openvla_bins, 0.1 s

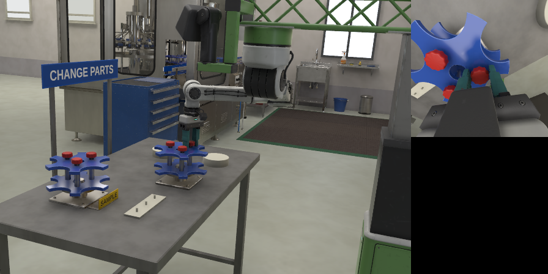R -62 28 1733, -5 97 24, 73 -13 68, 41. Base. Camera 604, 5 -97 -24

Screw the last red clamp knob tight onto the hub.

128 128 128 130 86 118 110 128 128 128
